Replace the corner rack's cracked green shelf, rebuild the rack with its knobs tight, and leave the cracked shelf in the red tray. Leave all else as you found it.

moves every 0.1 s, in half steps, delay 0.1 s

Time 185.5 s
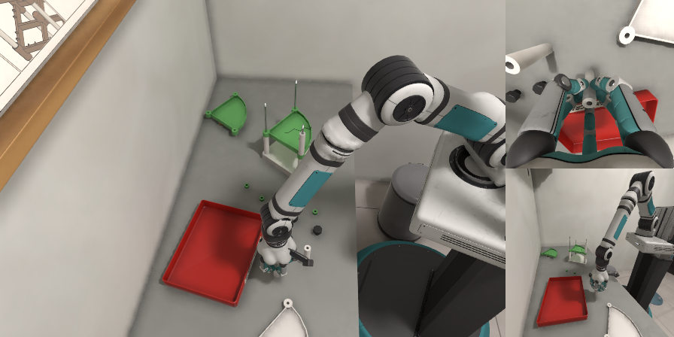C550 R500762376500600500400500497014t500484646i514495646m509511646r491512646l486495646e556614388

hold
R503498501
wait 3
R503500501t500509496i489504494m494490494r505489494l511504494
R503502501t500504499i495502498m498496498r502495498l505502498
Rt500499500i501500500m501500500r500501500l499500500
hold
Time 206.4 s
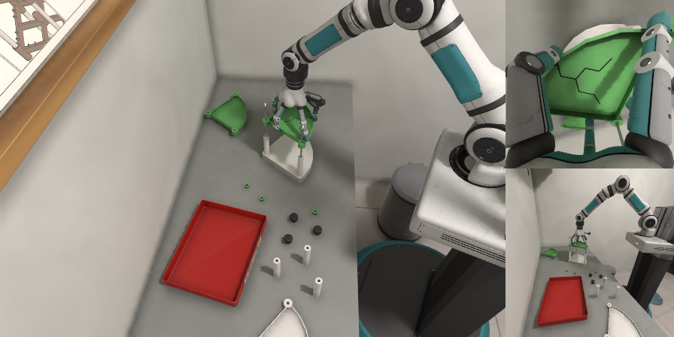C550 R520729497500600500400500498129t500426647i606465635m543558647r458558647l395466636e579602447

R503434501
R503434501
R502434499
R502434499
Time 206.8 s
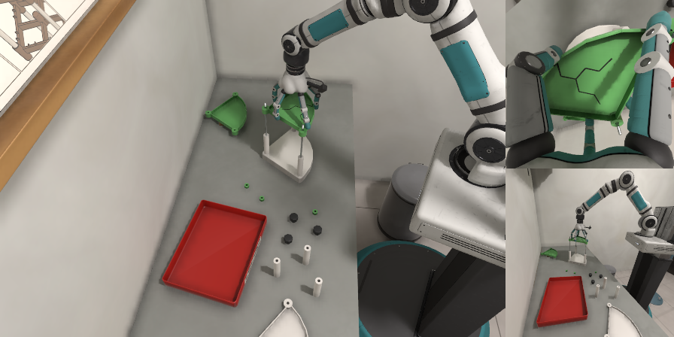C550 R520717498500600500400500498129t500426647i606465635m543558647r458558647l395466636e584596443

R502438499
R503448501
R503464501
hold
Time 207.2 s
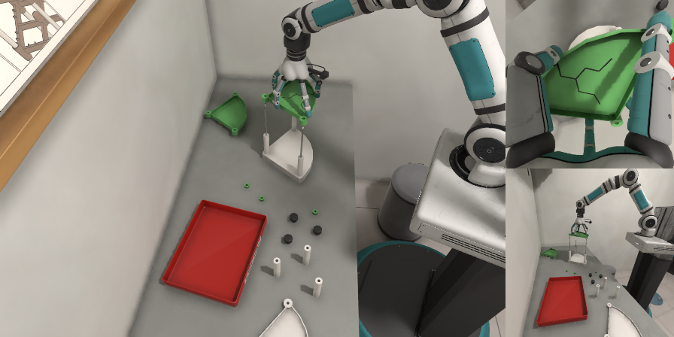C550 R520703498500600500400500498129t500426647i606465636m543558647r458558647l395466636e588592439

R500494500
hold
hold
R488488477500502500500
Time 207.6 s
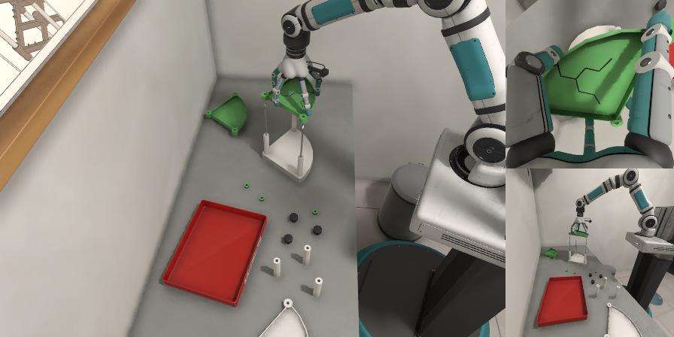C550 R520702498500600500400500498129t500426647i606465636m543558647r458558647l395466636e588591439

R471480450500504500500
R454484420500506500500
R443492401500508500500
R438496390500508500500
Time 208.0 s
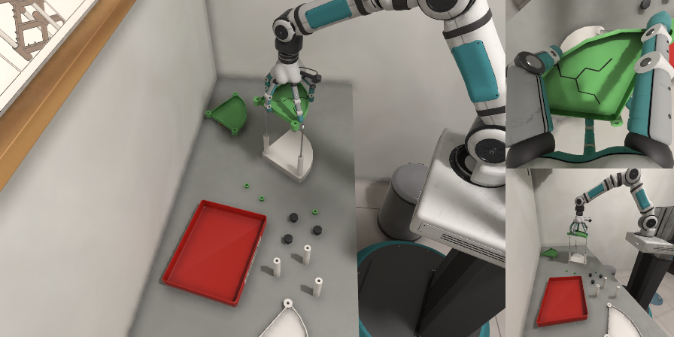C550 R512700485500600500400500502129t500426647i606465636m543558647r458558647l395466636e587590434

R436498391498508501500
R436500391498508501500
R437502393498508501500
R438514395500508500500
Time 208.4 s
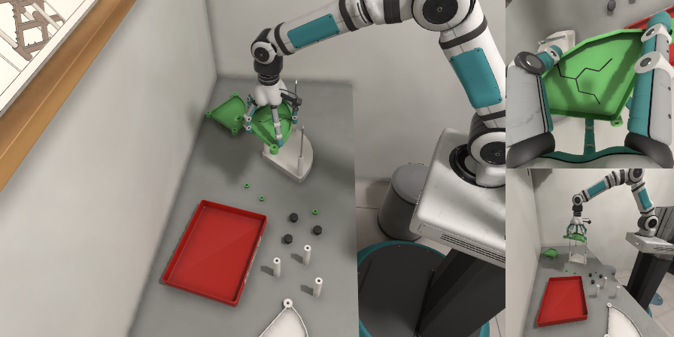C550 R497700461500600500400500508129t500426647i606465636m543558647r458558647l395466636e581591426

R441532397500508500500
R445552405499508503500
R447566413499508503500
R453578419498508501500
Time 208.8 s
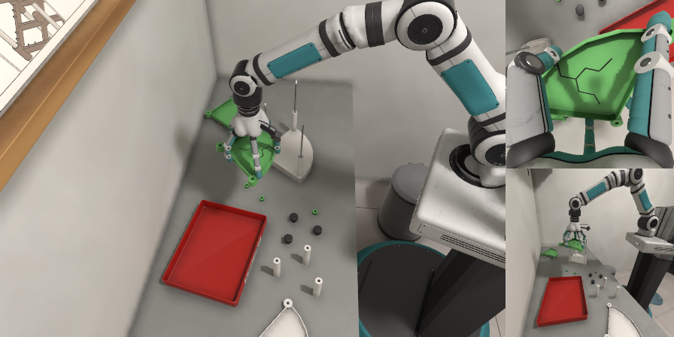C550 R483709440501600501401500515129t500426647i606465636m543558647r458558647l395466636e572596419

R455584422498508501500
R456586426499508503500
R456588426499508503500
R456588426499508503500
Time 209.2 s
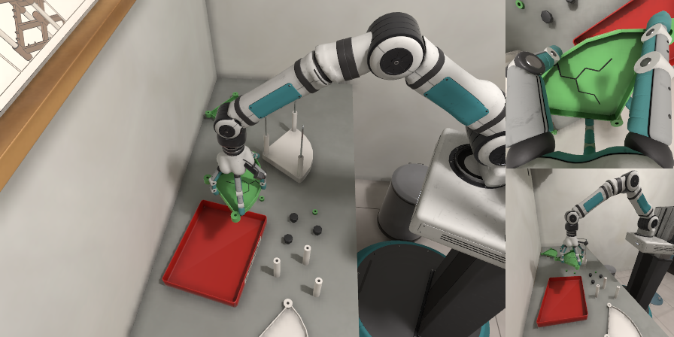C550 R473728423501600501402501521129t500426647i606465636m543558647r458558647l395466636e559608413

R456588426499508503500
R456586426499508503500
R457582428498508501500
R463574438498508501500
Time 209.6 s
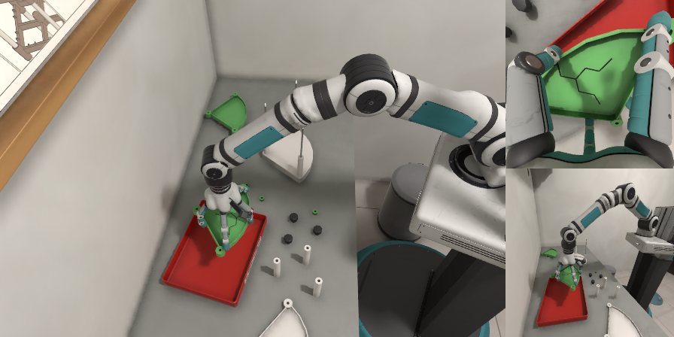C550 R462747406501600500404501527129t500426647i606465636m543558647r458558647l395466636e548625406

R472564451499506503500
R481548467499504503500
R489534479
R495516491t500531498i494502505m480473498r520475498l505502504
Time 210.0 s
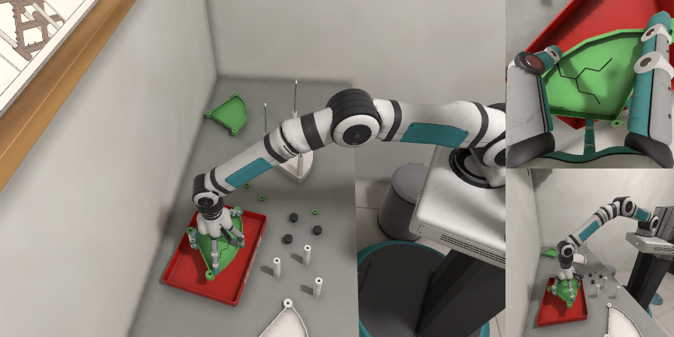C550 R456760396501600500405501531129t500426647i606465636m543558647r458558647l395466636e542641400

hold
hold
hold
hold
hold
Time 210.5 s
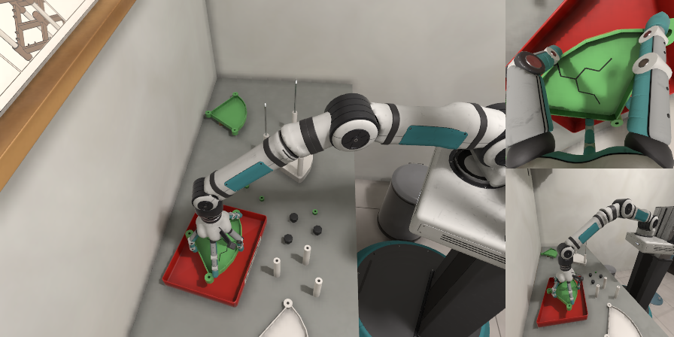C550 R456762396500600500405500531129t500426647i605466636m543558647r458558647l395466636e542644400

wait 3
R502516504
R502534504
R502540504
R501536502
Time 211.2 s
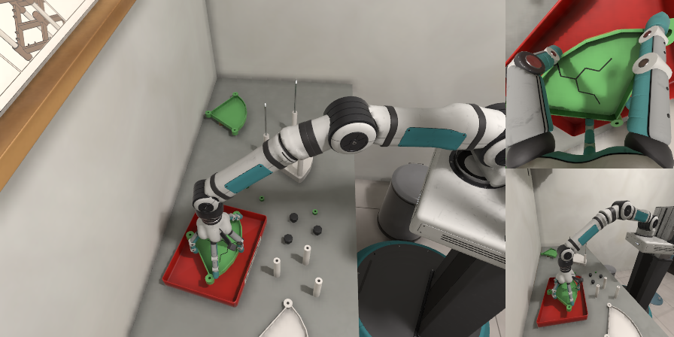C550 R456766396500600500405500531129t500426647i605466636m543558647r458558647l395466636e541647400

R503532501
R503524501
R503518501
R503514501
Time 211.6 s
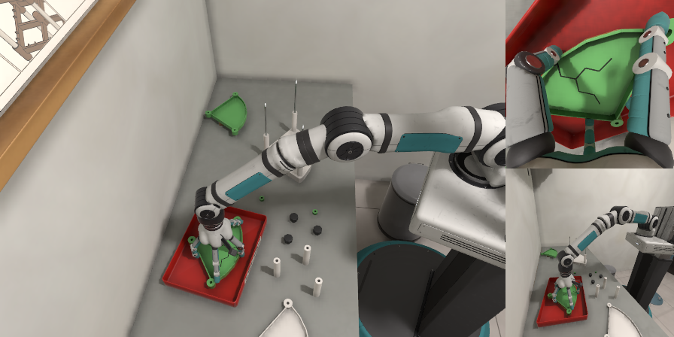C550 R456773396500600500405500531129t500426647i605466636m543558647r458558647l395466636e540653400

hold
hold
Rt500523500i498501501m484480500r515481500l502501502
Rt500508501i499501501m495493501r505493501l501501501
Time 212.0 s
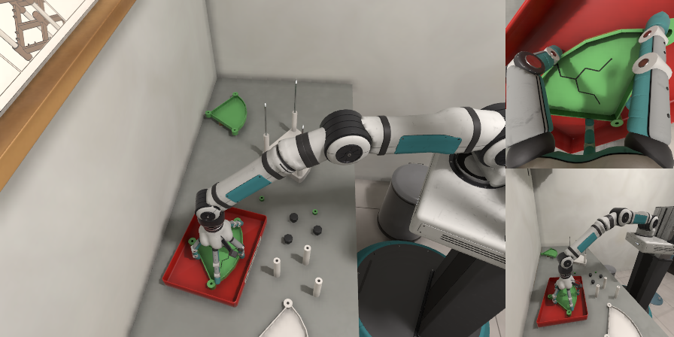C550 R456775396501600500405501531129t500426647i605465636m543558647r458558647l395465636e540655400

Rt500499500i501500500m500501500r500501500l500500501
hold
Rt500499500m501500500r500501500l501500501
R502494499501500502500i501499499l497499498
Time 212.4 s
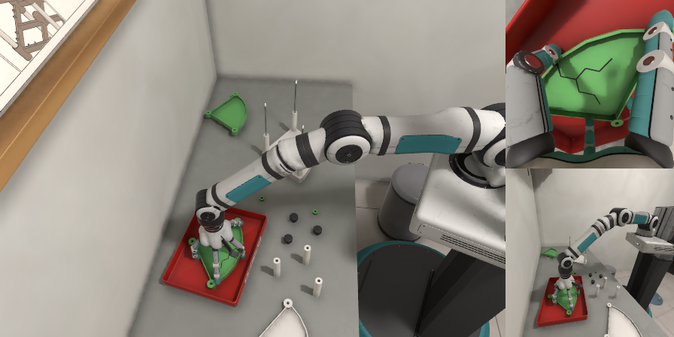C550 R456775396501600500405501531134t500424647i606465635m544560647r457559647l394465635e540655400

R502474499t500498500i502499498m501502500r499502500
R503450501t500494500i501500500m503505500r496505500l499500500
R503432501t500492500i503500498m505508500r494507500l498500498
R503432501t500493500i503499497m505507500r495507500l496499497
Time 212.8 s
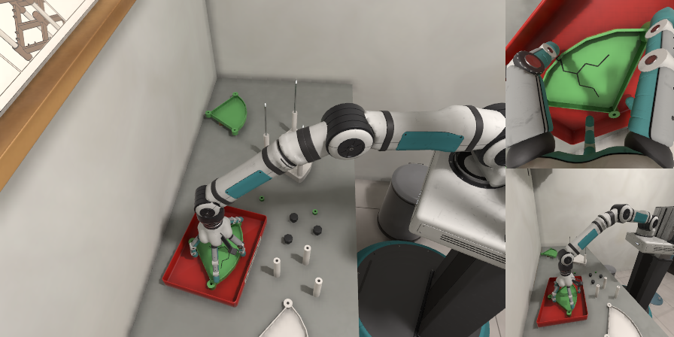C550 R455770396500600500405500531139t500421647i608464633m546562647r455562647l392465634e541650400

R503444501i503499497
R503460501i503499497r499502500l497499497
R503478501
Rl497499497
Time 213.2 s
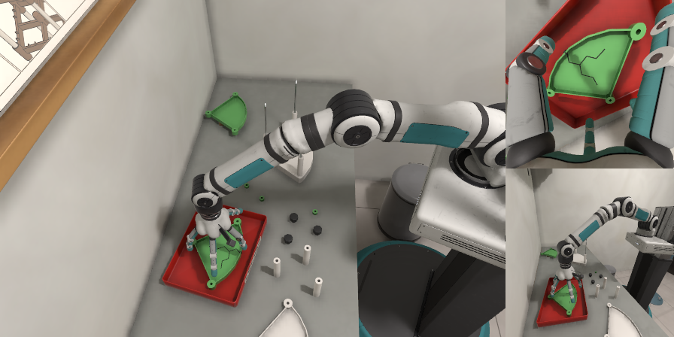C550 R456759396500600500405500531155t500414647i611464630m551569647r450569647l389464631e542641400

Rt500501500i501500499
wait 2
Rt500499500i497501503r500501500l501501501
Rt500498500i488504510m501502500r499502500l510503508
Rt500496500i479507515m502503500r498503500l520506513
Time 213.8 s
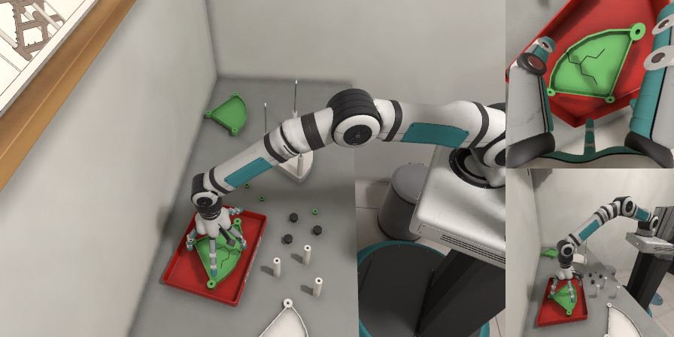C550 R456758396500600500405500531156t500414647i611464631m551569647r450570647l390465632e542641400

Ri477507514m502503500r498503500l521507512
Rt500498500i483505509l514505507
hold
hold
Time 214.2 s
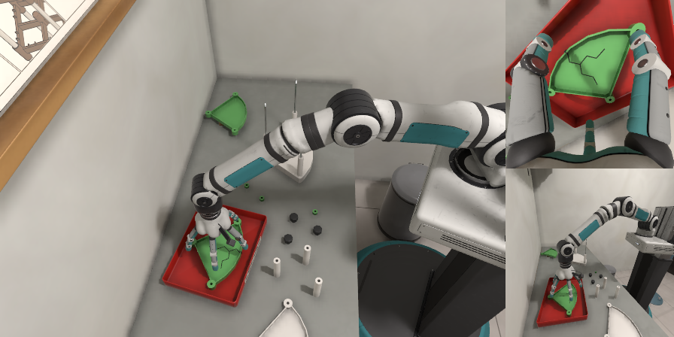C550 R456758396500600500405500531158t500410647i588471646m553573646r447573646l414472647e542641400

hold
R503474523501492502500t500502500i498501500m499498500r501498500l502500500
R507448548500482504500t500505500i495502500m497495500r503495500l505501500
R510424571500472504500t500508500i492503500m495493500r505493500l508502500
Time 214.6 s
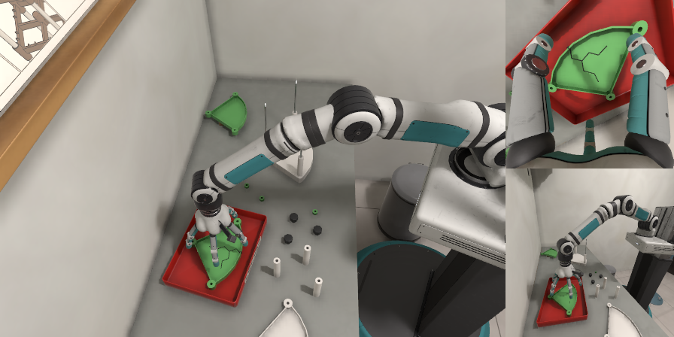C550 R456755399499600501404499527158t500412647i584472647m552571647r448572647l416473647e543639401

R513412581501466506500t500510500i491503500m494492500r506492500l509503499
R512404587501462506500t500509500i490503500m494492500r506492500l509503499
R513404588503462505500t500507500i490503500m494492500r506492500l509503500
R511406589503464505500t500506500i490503500m494492500r506492500l509503500
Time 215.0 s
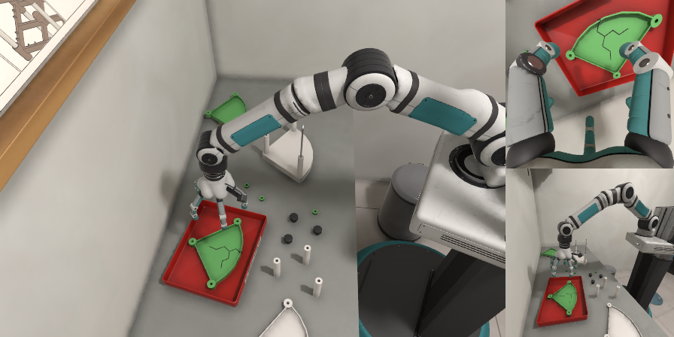C550 R458736417494600500400494501137t500424647i572476647m545561647r455562647l428476647e549623409

R511406589504464507500t500506500i490503500m493491500r506491500l510504500
R513412593504462507500t500506500i490503500m493491500r507491500l510504500
R514418599506458508500t500507500i490504500m493491500r507491500l510503500
R514432608506456508500t500507500i490504500m493491500r507491500l510503500
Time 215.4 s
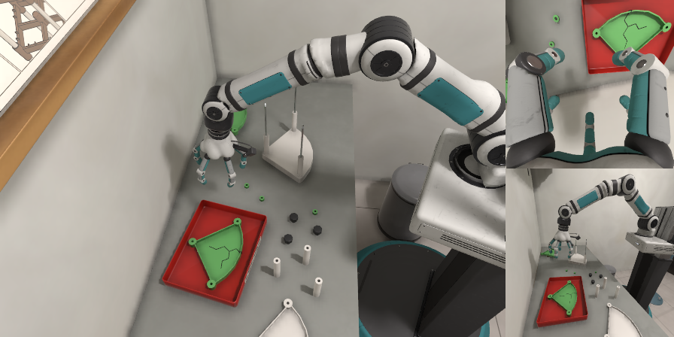C550 R460717437488599500404489473114t500431647i560480647m537551647r463551647l439481647e557611417

R512442613507454510500t500508500i489504500m493491500r507491500l511503500
R512458621509452509500t500508500i489503500m493490500r507490500l511504500
R512470625510452511500t500509500i489503500m493490500r507490500l511504500
R512482625511450512500t500509500i489503500m493490500r507490500l511504500
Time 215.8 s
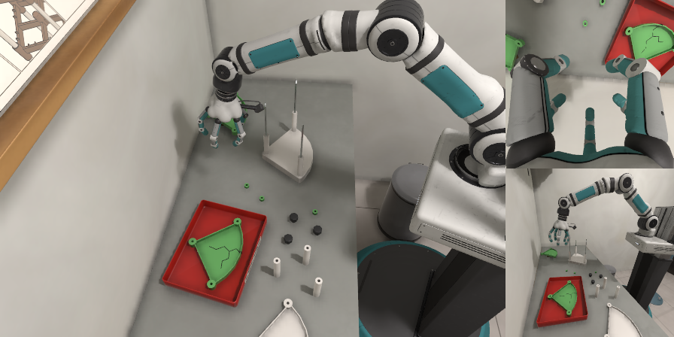C550 R462706462482598501421486441089t500441647i548484647m529540647r471540647l452484647e563607427

R511490628513450511500t500509500i489504500m493491500r507490500l511503500
R511498628515450510500t500510500i489504500m493491500r507491500l511503500
R511502628515452512500t500510500i489504500m493491500r506491500l511504500
R509516624515454512500t500511500i494502500m497495500r503495500l507503500
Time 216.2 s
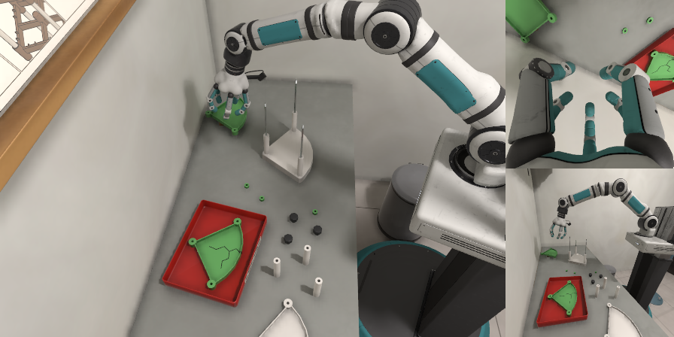C550 R464705489473596501450487415063t500453647i535489647m521529647r480529647l465488647e565611439

R507534621515456510500t500511499i494502499m497495499r503495499l506502499
R504558611514460509500t500511499i496501499l505501499
R500572599514466509500t500506500r502498500
R498576578511474508500t500505500m499499500r501499500
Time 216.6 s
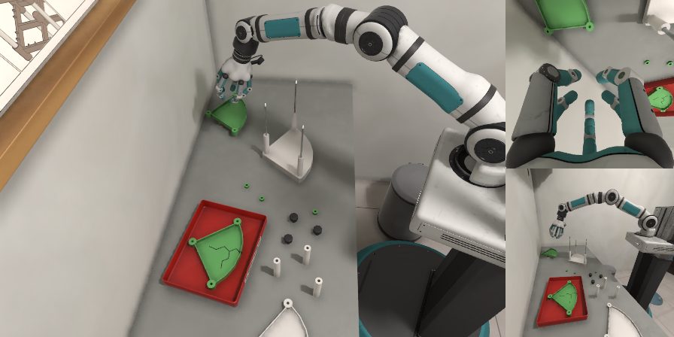C550 R465714515466594501480494402045t500467647i528491647m517523646r483523646l472491646e564624452

R499570557508482507500t500501500
R497556538506488503500t500506498i491503497m495493497r505493497l508503497
R499540523504492503500t500502500i499500500m500500501r500499500l500500501
R499520512t500503499i497501499m498497499r502497499l503501499
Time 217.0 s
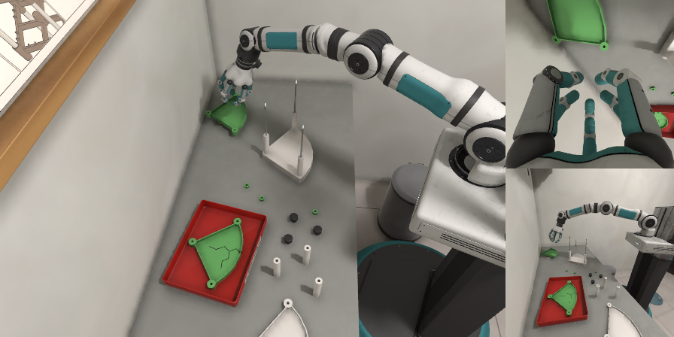C550 R464728526463593501493498400036t500471646i524492645m514520645r486520645l477492645e563644461

Rt500500501i504499502m502503502r498503502l496499502
Ri503499501m502502501r498503501l497499501
hold
R504500498
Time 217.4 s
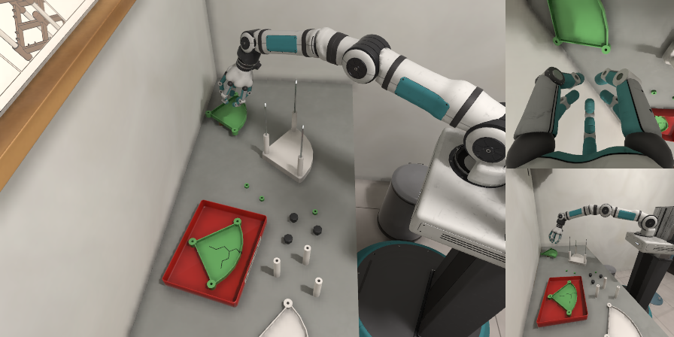C550 R464730528463593501493498400039t500472647i526491646m516522647r484522647l474492647e563648462

hold
R504502498
R502510499e499516498
R502526499e499530498
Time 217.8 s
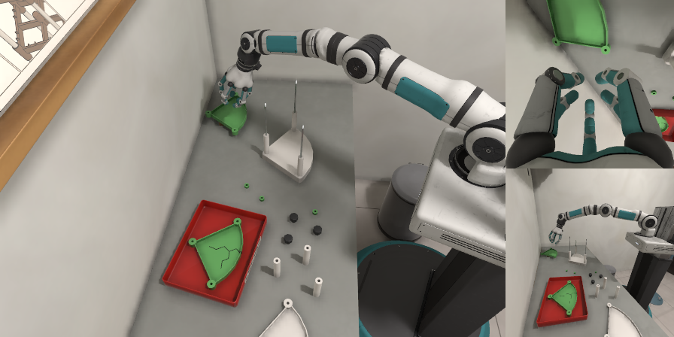C550 R464730528463593501493498400040t500472647i527491647m516522647r483523647l473491647e563648462

R502534499e499538498
R504530498e500534500
R502524499e501532497
R502520499e501530497
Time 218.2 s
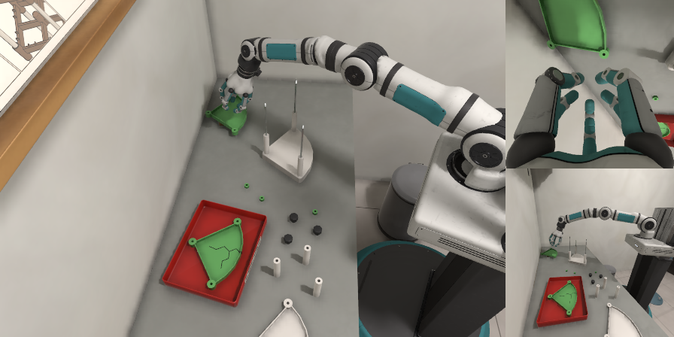C550 R464737527463593501493499400040t500472647i527491647m516522647r483523647l473491647e562653462

R504520498e502530499
R504530498e501538497
R504538498e499546498
R502538499e499546498
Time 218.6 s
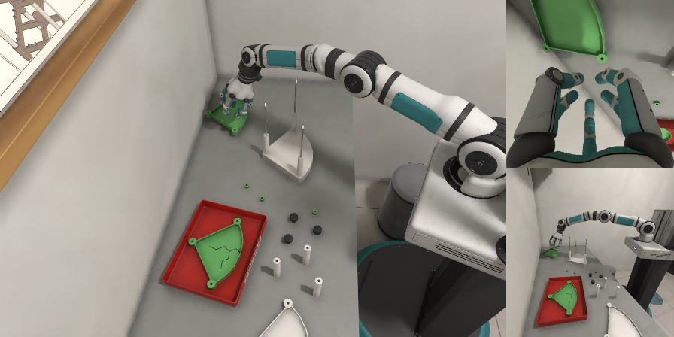C550 R464744527463593501493499400040t500472647i527491647m517522647r483523647l473491647e562659462

R503530501e499540498
R503528501e499536498
R502520499e499528498
R504514498e499522498
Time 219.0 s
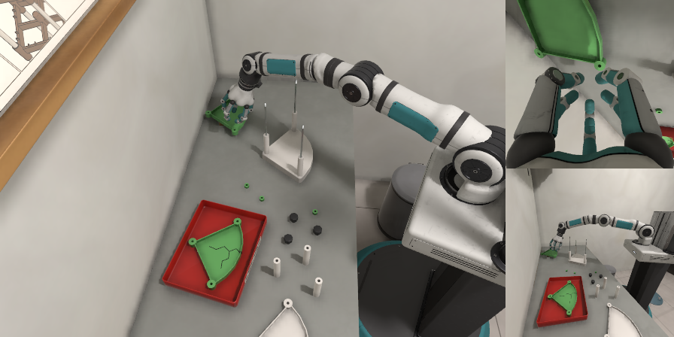C550 R464751528463593501493498400040t500472647i527491647m517522647r483523647l473491647e562667462

R504518498e502528499
R502528499e501538497
R502526499e499536498
R502510499e501524497
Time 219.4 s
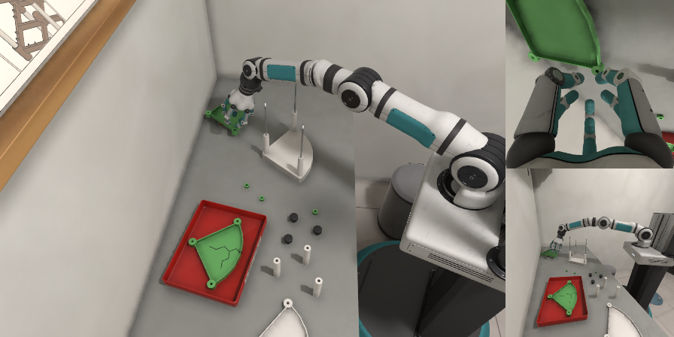C550 R464756528463593501493499400040t500472647i527491647m517522647r483523647l473491647e562672462

hold
hold
hold
hold
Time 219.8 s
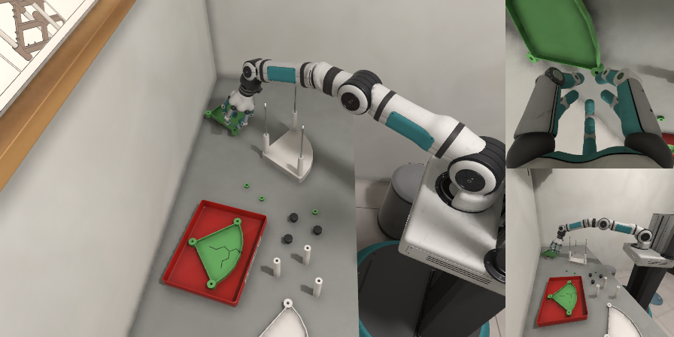C550 R464757528463593501493499400040t500472647i527491647m517522647r483523647l473491647e563675462

hold
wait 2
R502518499
R503536501
R503544501
